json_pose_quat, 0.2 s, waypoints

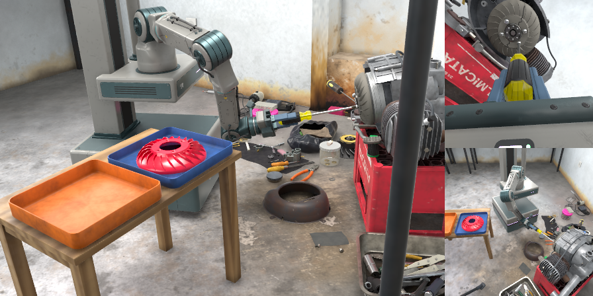R 569 -72 355, 98 13 18, -7 -61 79, 31. Base. Camera 746 -1589 952, -25 87 -42, 97 25 -6
{"arm": {"position": [0.569, -0.072, 0.355], "rotation": [0.301, 0.552, 0.324, 0.707], "gripper": 0.031}, "base": [0.000, 0.000, 0.000]}

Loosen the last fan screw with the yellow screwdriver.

{"arm": {"position": [0.567, -0.074, 0.356], "rotation": [0.311, 0.548, 0.330, 0.702], "gripper": 0.021}}
